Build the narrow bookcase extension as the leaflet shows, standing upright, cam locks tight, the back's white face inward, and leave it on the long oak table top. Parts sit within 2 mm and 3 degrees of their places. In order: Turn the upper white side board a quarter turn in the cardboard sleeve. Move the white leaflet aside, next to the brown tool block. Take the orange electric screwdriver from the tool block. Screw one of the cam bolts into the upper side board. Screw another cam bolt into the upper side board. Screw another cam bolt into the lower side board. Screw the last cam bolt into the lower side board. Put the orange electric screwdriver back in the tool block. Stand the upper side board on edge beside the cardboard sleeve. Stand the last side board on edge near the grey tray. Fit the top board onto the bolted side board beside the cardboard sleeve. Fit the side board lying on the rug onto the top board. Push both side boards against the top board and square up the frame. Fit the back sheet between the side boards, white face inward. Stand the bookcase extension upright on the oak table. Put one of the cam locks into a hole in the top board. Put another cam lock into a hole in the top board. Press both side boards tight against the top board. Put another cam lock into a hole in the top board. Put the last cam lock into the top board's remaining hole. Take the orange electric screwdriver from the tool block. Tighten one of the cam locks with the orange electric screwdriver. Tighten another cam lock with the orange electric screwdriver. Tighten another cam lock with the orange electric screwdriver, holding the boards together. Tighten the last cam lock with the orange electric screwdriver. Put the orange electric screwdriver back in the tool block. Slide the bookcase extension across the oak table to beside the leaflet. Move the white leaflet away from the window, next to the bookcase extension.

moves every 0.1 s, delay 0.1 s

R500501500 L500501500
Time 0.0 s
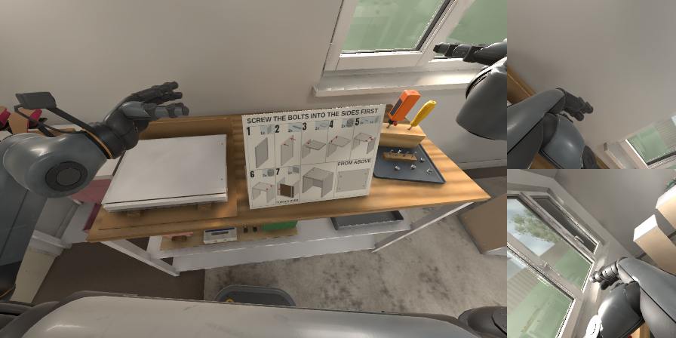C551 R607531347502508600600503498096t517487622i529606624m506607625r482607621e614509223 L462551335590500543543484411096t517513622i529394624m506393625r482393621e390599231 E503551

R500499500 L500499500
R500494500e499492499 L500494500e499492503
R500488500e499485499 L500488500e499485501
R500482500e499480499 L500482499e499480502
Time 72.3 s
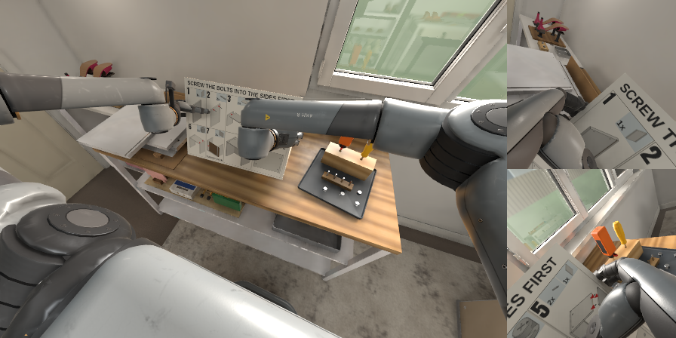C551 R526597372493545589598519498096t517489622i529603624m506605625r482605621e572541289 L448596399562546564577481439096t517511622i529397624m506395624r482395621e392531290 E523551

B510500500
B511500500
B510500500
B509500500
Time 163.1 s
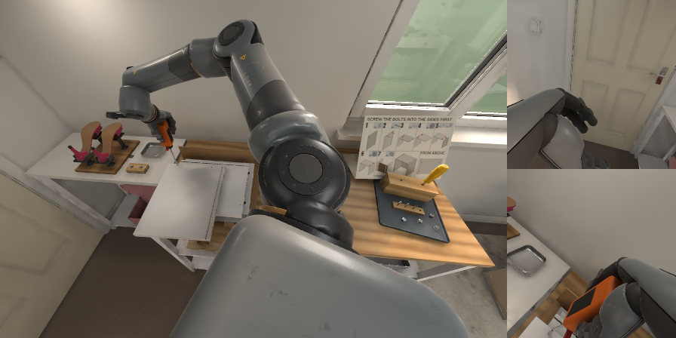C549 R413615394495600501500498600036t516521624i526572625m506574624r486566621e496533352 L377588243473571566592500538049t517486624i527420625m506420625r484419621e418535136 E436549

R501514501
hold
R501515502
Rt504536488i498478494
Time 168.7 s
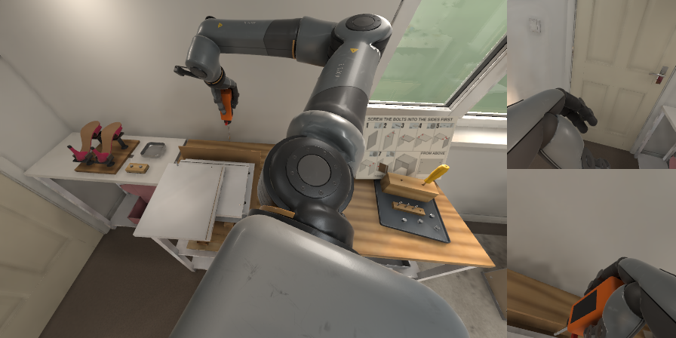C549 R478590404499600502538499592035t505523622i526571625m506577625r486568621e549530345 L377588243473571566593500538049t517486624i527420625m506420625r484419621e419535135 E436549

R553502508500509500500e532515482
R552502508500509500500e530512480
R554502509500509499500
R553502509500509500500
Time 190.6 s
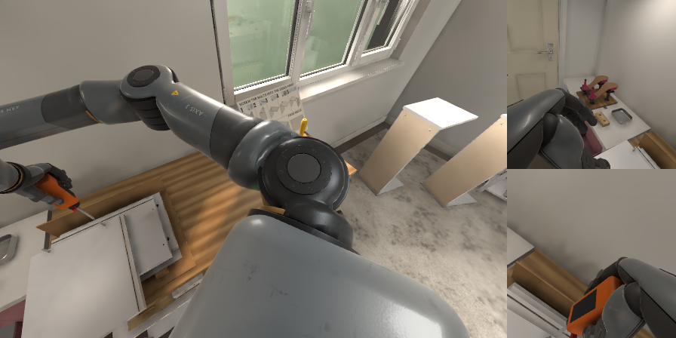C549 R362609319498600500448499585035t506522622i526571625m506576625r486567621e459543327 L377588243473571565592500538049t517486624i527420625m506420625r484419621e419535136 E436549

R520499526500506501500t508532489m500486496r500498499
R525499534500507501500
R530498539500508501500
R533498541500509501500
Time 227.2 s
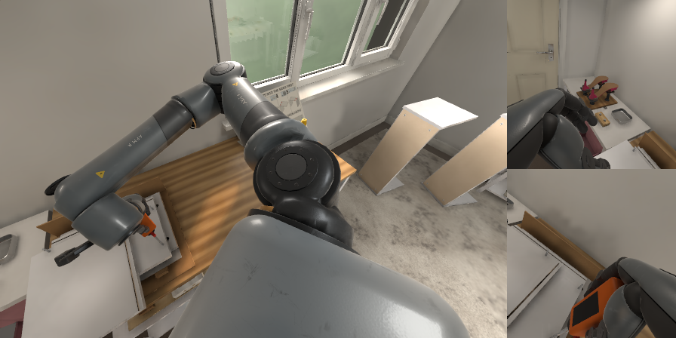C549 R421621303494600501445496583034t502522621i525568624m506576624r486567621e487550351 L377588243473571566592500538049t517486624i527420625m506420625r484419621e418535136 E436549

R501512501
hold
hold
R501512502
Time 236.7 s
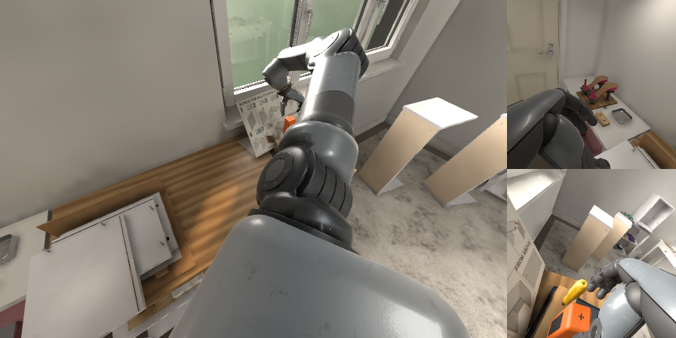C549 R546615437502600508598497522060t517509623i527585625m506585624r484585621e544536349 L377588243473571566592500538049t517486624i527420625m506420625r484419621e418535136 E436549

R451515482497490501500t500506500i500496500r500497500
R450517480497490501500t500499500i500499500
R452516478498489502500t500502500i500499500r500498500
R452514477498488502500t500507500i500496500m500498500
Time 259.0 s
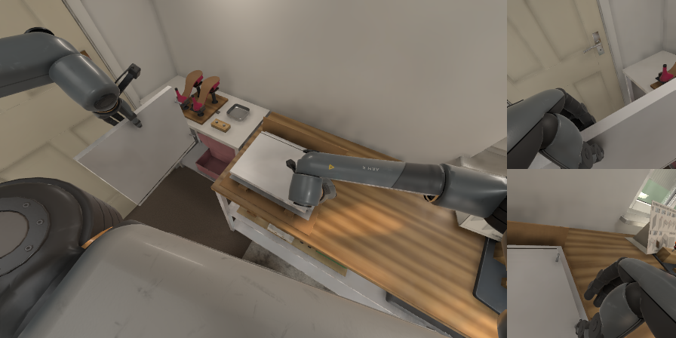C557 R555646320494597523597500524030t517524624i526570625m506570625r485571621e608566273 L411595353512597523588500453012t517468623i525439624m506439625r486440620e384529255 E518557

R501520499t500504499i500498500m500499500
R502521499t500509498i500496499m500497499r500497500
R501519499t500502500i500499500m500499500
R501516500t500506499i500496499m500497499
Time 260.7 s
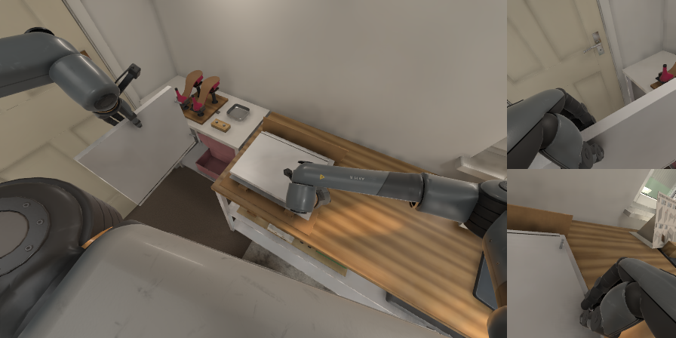C557 R555658320494597523597500524000t517537624i524553625m506555625r487553621e605572273 L411595353512597523588500453012t517468623i525439624m506439625r486440619e384529255 E518557

R500501484t500505498i500496499m500498499r500497500
R500501478t502518492i499487495m500496497r500496500 L501496498
R501501475t504529485i498480491m500493495e504495498
R502501474t505532482i498479489m500492495e502490502
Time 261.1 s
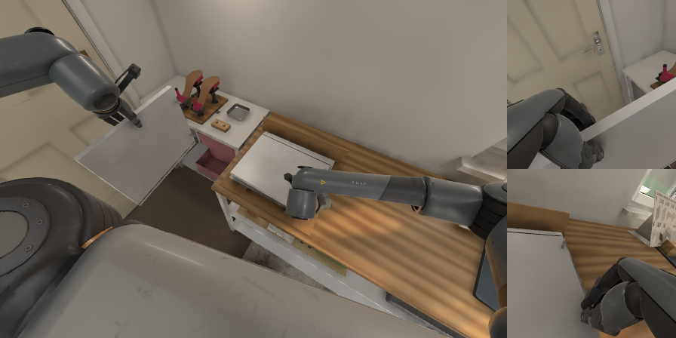C557 R555658314494597523597500525000t517541623i524553625m506551624r487550621e607572272 L411595353512597522588500453012t517468623i525439624m506439625r486440619e384529255 E518557

R501500475t504520490i499486493m500496498e503491501
R500501475r500504500e501492502
R500501476t505521489i499484493m500495498e499490505
R500501476t506524487i499482491m500494497e497488508
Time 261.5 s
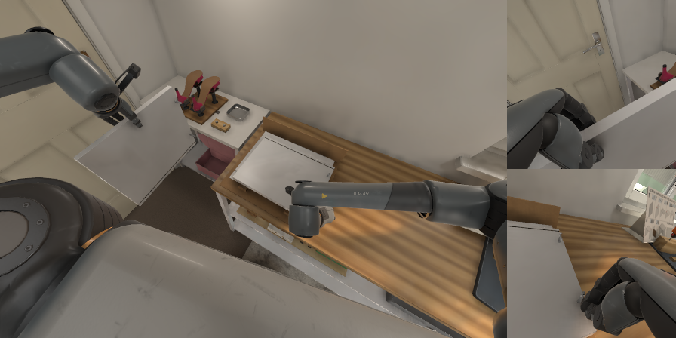C557 R555658304494597523597500524000t516548620i524550624m506549622r487548620e607569272 L411595354512597523588500453012t517468623i525439624m506439625r486440619e384529255 E518557

R500501476i498480490e497490507
R501501480m500493496e498492505
R501501485e497493505
R501501491t504513492i499488494m500499498r500503501e498495503
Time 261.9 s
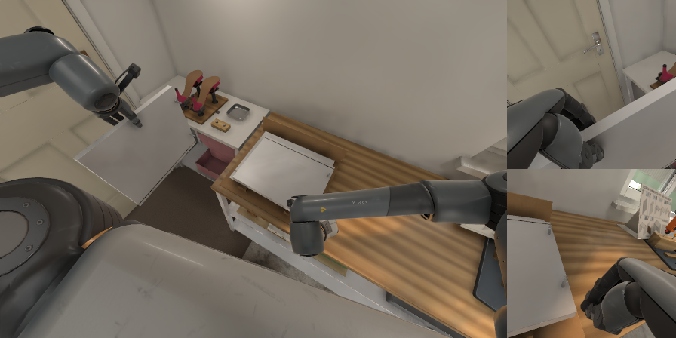C557 R555657294494597523597500524000t516549620i524551625m506550623r487552621e606566275 L411595354512597523588500453012t517468623i525439624m506439625r486440619e384529255 E518557

R501501496t501494500i501506501m500509502r499509501
Rt500480503i501514502m500512502r499511500
Rt500478503i501515502m500511502r499511500
Rt499483503i501510500m500511502
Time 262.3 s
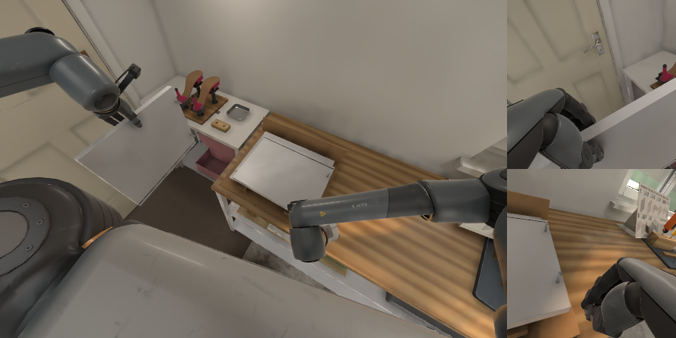C557 R555658292494597523597500524000t516544620i524557625m506556624r486559621e605565276 L411595354512597523588500453012t517468623i525439624m506439625r486440619e384529255 E518557

Rt500493501 Lt506468485m500509496
Ri500500499
Rm500501500
hold
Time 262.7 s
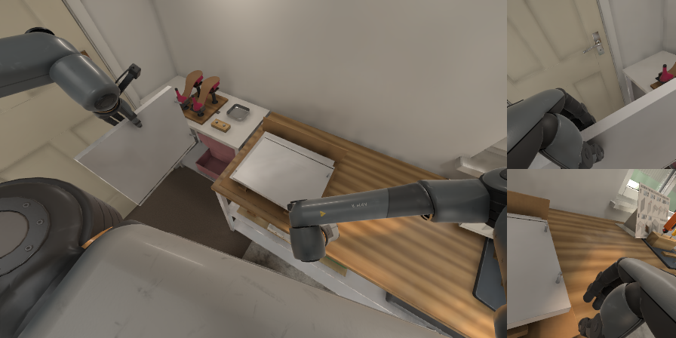C557 R555658292494597523597500524022t516527623i525566625m506566626r486565621e605565276 L411595354512597523588500453012t517468623i525439624m506439625r486440619e384529255 E518557

hold
Rt501501500i500499499m500499499
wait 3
R500492499
R500481499t500498500i500502500m500502500r500502500
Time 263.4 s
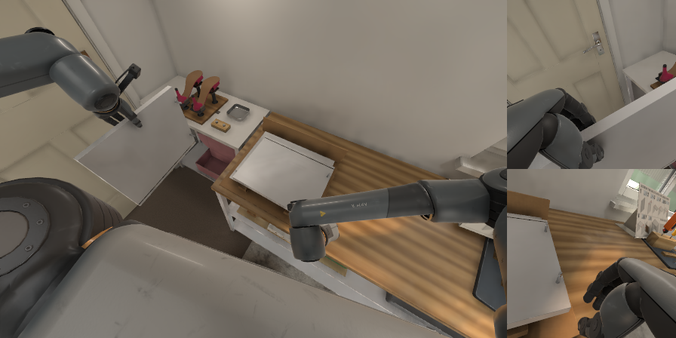C557 R555657292494597523597500524020t517528623i525565624m506565624r486565621e605565276 L411595354512597523588500453012t517467623i525439624m506439625r486440619e384529255 E518557

R499472499502503502500
R497467500503507505500t500496500i500504500m500504500r500504500e507477498
R495467501505511507500m500504500e506479498
R493471502506514508500t500497500i500503500r500503500e504485498
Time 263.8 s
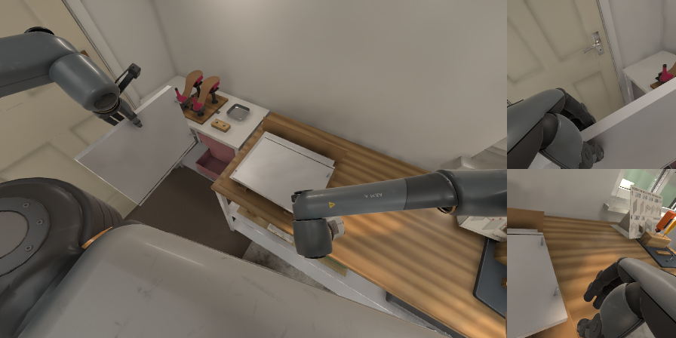C557 R554644293491596527598504517026t517526623i525568624m506568624r486568621e608558275 L411595354512597523588500453012t517467623i525439624m506439625r486440619e383529255 E518557

R492474502506515509500t500495500i500504500m500504500r500504500e501484500
R491475502506515509500t500497500e500483502
R491476503507515509500t500494500i501505500m500505500r500505500e501488500
R491478502507515509500t500497500i500503500m500503500r500503500e503492499
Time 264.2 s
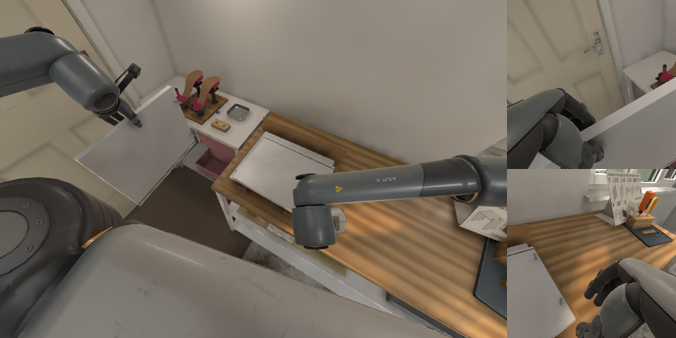C557 R549632295487591538599516496034t517522623i526572624m506572624r485572621e608552275 L411595354512597523588500453012t517467623i525439624m506439625r486440619e384529255 E518557

R492482502506515510500t500495500i500505500m500505500r500505500e500487502
R491486502506515510500t500498500i500502500m500502500r500502500e497487503
R490489503507515509500t500496500i500504500m500504500r500504500
R489492503507515509500m500502500
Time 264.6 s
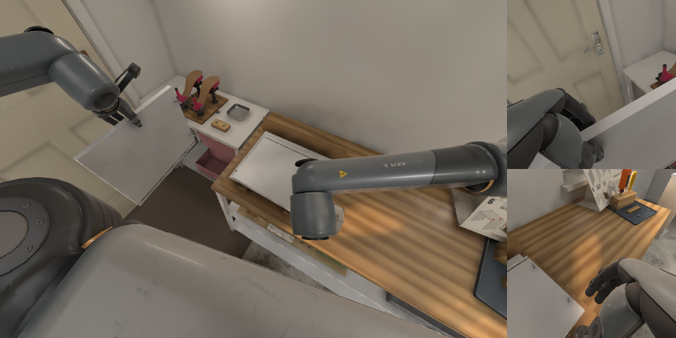C557 R545623297484585550592531476043t516517623i526576625m506577624r485577621e608548276 L411594354512597523588500453012t517467623i525439624m506439625r486440619e383529255 E518557

R490495503506515509500i500503500m500503500
R490497503506515510500t500498500r500502500
R489499503507514510500
R489501503507514509500t500499501
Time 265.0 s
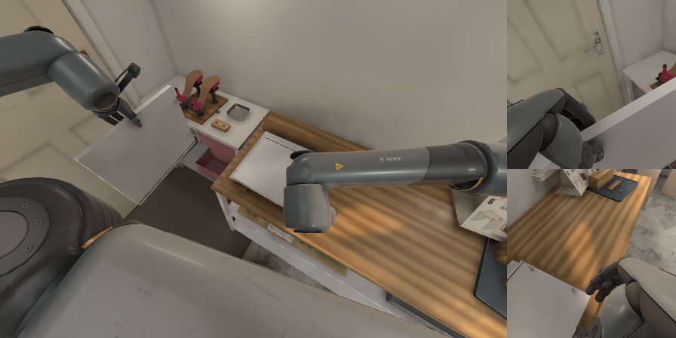C557 R540620299486577562579546459048t516515623i527579625m506580625r485580621e607551277 L411594354512597523588500453012t517467623i525439624m506439625r486440619e384529255 E518557

R489502503507515509500
R489503503506515510500
R489504504506515510500
R489505504507515509500
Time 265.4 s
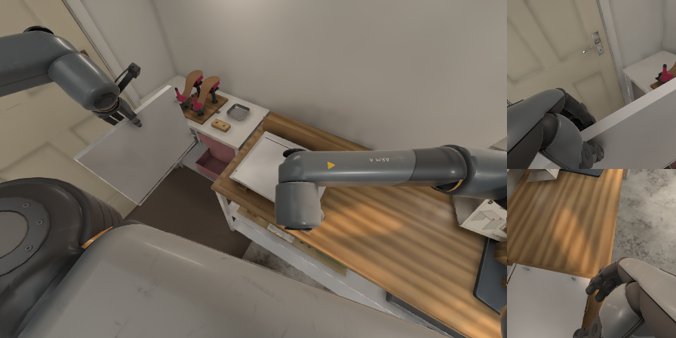C557 R535621301491569572561561449049t516514624i527579625m506580625r484580621e604556279 L411594354512597523588500453012t517467623i525439624m506439625r486440619e384529255 E518557

R488506503507515509500
R488508503506515510500
R488509504507514510500
R488511504507514509500
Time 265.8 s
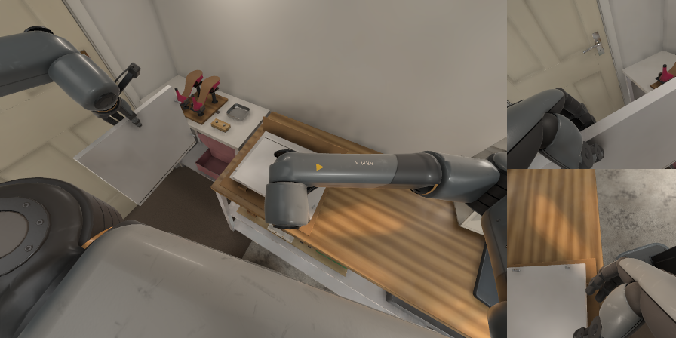C557 R530623304500561579539573443049t516514624i527579625m506580625r484580621e601563280 L411594354512597523588500453012t517467623i525439624m506439625r486440619e384529255 E518557

R488513504506515509500
R487516504506515510500
R487521504507515510500
R487526504507515510500
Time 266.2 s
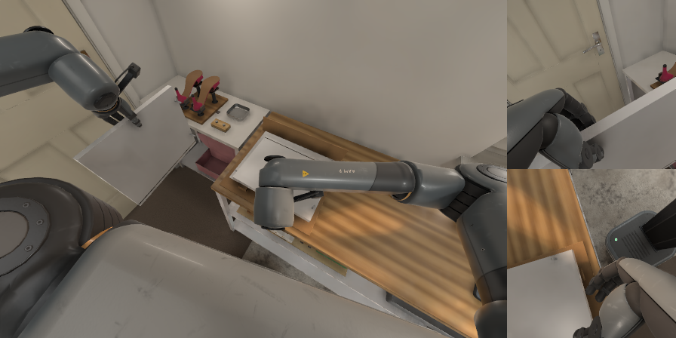C557 R524629306511554584515582445049t516514624i527579625m506580625r484580621e597571281 L411594354512597523588500453012t517467623i525439624m506439625r486440619e384529255 E518557

R486533505506515510500
R486539505506514509500
R486544505506514509500
R486546505506513509500 Lm500508497r500503499
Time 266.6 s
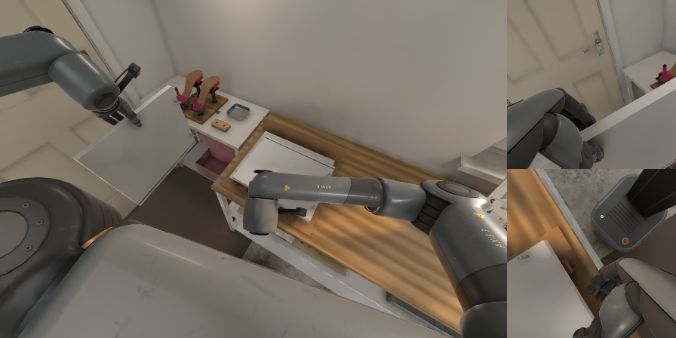C557 R519644309524548585492588453049t516514624i527579625m506580625r484580621e591582279 L411594354512597523588500453012t517467623i525439624m506439625r486440619e384529255 E518557

R489544507505511508500e484513499
R494538508504508506500e485499508
R499528509502504503500e490492510
R503519507e497494506
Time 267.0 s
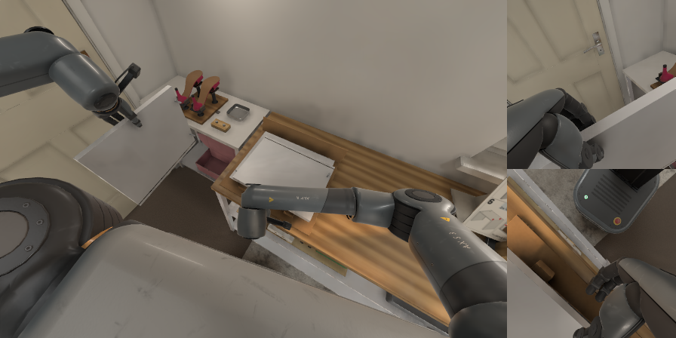C557 R515662312533544584477589462049t516514624i527579625m506580625r484580621e583589278 L411595354512597523588500453012t517467623i525439624m506439625r486440619e384529255 E518557

R504509504
hold
hold
hold
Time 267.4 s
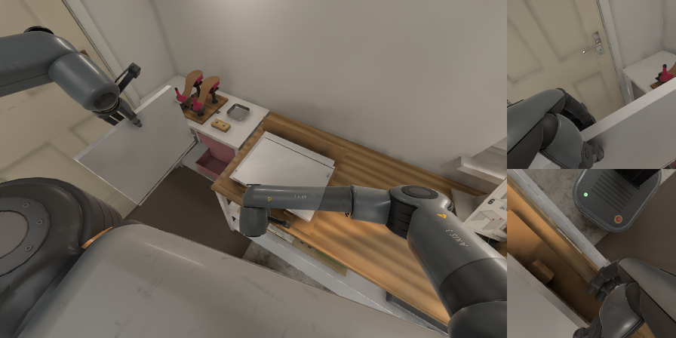C557 R516665314532545583476589462049t516514624i527579625m506580625r484580621e582588280 L411594354512597523588500453012t517467623i525438624m506439625r486440619e383529255 E518557

R501501506499503499500t501503500i500497500m500497500r500497500
R502502512498506498500t501505500i500495500m500495500r500495500
R502502512498506498500m500495500r500495500
R503501511499505498500t500505500i500495500m500495500r500495500
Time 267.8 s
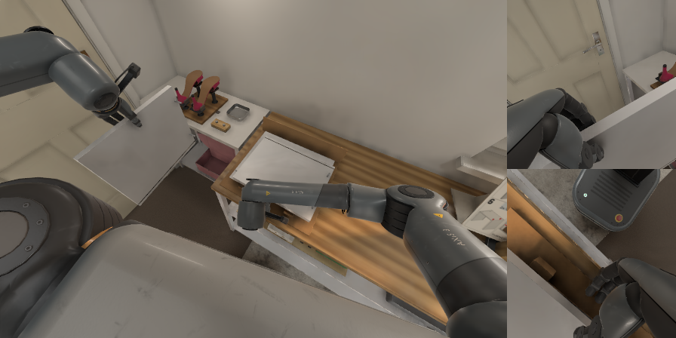C557 R516665318538545581476589461043t517517624i526576625m506577625r485577621e580589280 L411594354512597523588500453012t517467623i525438624m506439625r486440619e384529255 E518557

R504501508500503499500t500505500i500495500m500495500r501494500
R504501506
R504501505t500503499i500499500m500499500
R504500505500500500500t501511497i500494499m500497499r500495500
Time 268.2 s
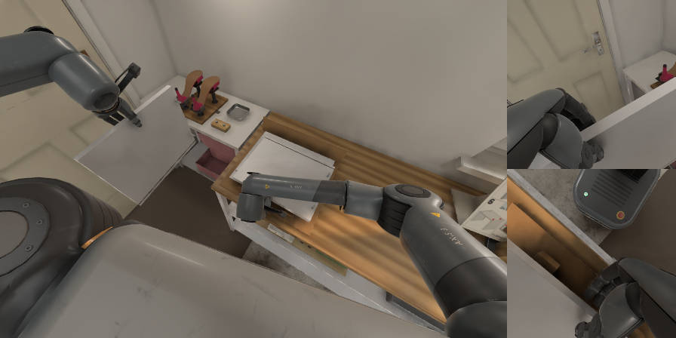C557 R518666321542545579476589462033t517522624i526571625m506571625r485571621e579589281 L411594354512597523588500453012t517467623i525438624m506439625r486440619e384529255 E518557

R503499503t500504500i500496500m500495500r500494500
R501499500r501494500
R500499499t499500501i500497500m500496500
Rt499503500i500496500m500501500r500499499
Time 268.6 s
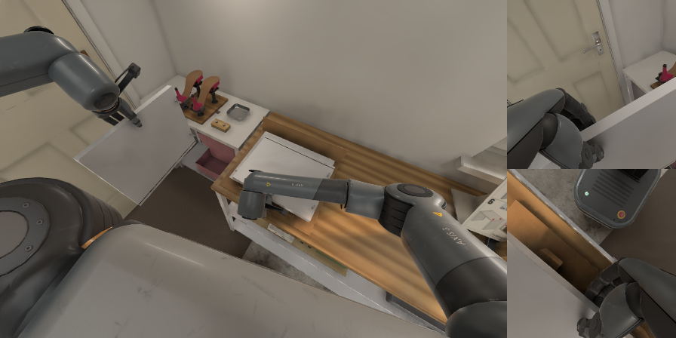C557 R519665322542546579476589461024t517527624i525567624m506568625r486566622e579588281 L411594354512597523588500453012t517467623i525438624m506439625r486440619e384529255 E518557

Rt500504500i500501500m500501500
Rt500504500i500501500
Rt500504500
Rt500504500
Rt500504500 Li499514495r500503499
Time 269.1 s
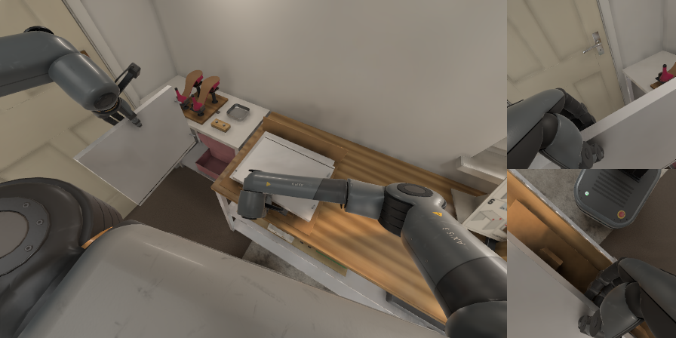C557 R519665323542545579476589461021t517531624i525568625m506569625r486567621e579588281 L411594354512597523588500453012t517467623i525438624m506439625r486440619e384529255 E518557

Rt500501500i500499500m500499500r500499500
Rt501513495i499491498m500495498r500497499
Rt503526489i499484495m500491497r500495499
R499501495t504533484i498480493m500489496r500494498 Lt506466484i499518494m500512497r500503499
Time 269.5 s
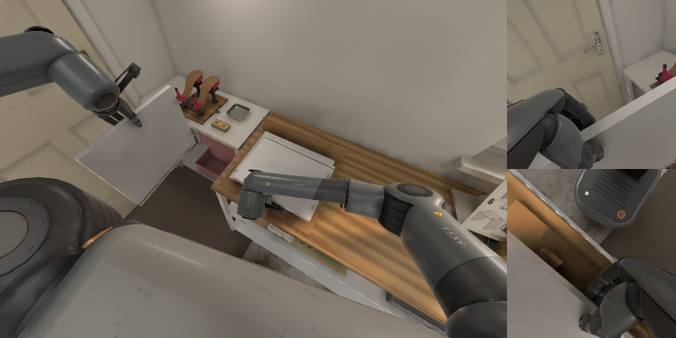C557 R519665323542545579476589462018t517534623i525568625m506568625r486567621e579588281 L411594354512597523588500453012t517467623i525438624m506439625r486440620e384529255 E518557

R496501491t505531485
R494500487m500489496r500494498
R493500486
R493501486
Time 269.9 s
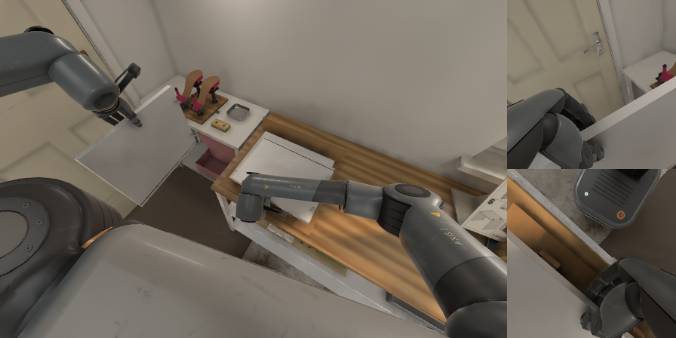C557 R517665320542545579476589462014t516536623i525566624m506567624r486566621e578589281 L411595353512597523588500453012t517467623i525438625m506440627r486440620e383529255 E518557

R493501486
R493500485e495499502
R493500486e494496504
R495501490e496496504 L501497498500500499500
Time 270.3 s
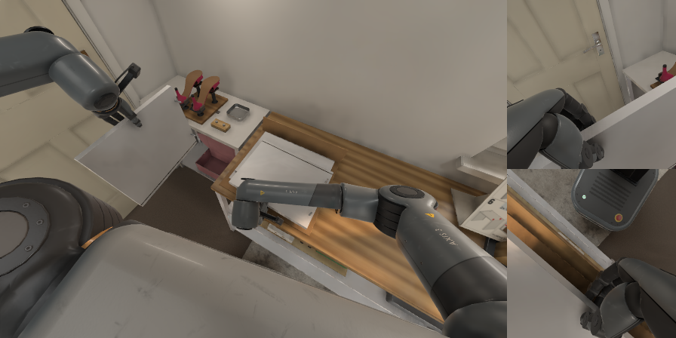C557 R514665315542545579476589462014t516536623i525566624m506567624r486566621e577590281 L411595354512597523588500453012t517467623i525438625m506440627r486440620e383529255 E518557

hold
hold
hold
hold
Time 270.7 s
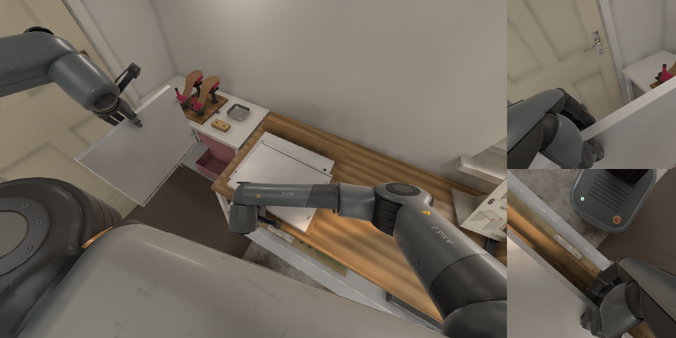C557 R513665313542545579476589462014t516536623i525566624m506567624r486566621e575589282 L411595354512597523588500453012t517467623i525438625m506440627r486440620e384529255 E518557

Li499518493m500512495r499503499
Rt503521492i499487496m500493498r500497499
Rt501505498i500497499m500498499r500499500
Rt500499500i500501500m500501500r500501500
Rt500499500i500501500m500502500r500502500
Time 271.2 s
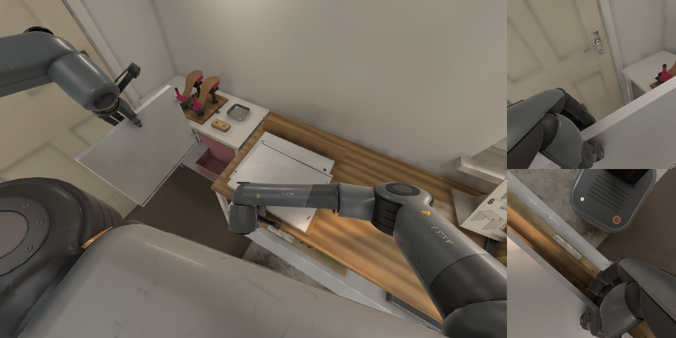C557 R513665313542545579476589462016t516535623i525567624m506568625r486566621e575589282 L411595354512597523588500453012t517467623i525438625m506440627r486440620e384529255 E518557

Rt500499500i500502500m500502500r500502500
Rt500498500i500502500m500502500r500503500
Rt500490500i501507500m500506500r499507500
Rt500486500i501507500r499506500
Rt501489500i500504500m500503500r500503500
Ri500499500m500499500
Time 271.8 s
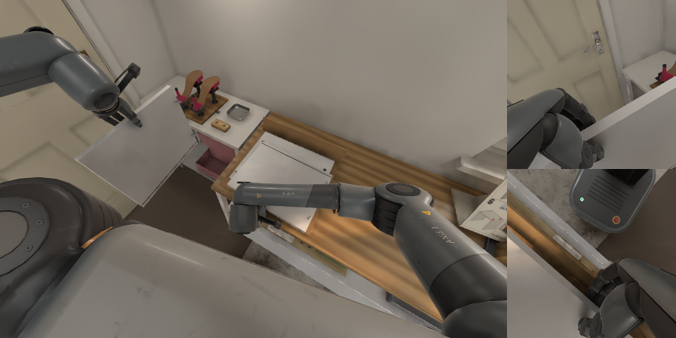C557 R513665313542545579476589462032t516526623i526574625m506574625r485573621e576589282 L411595354512597523588500453012t517467623i525438625m506440627r486440620e384529255 E518557

Rt500499501
Rm500499500
R501501500t500501500
R504500504501498501500t500501500
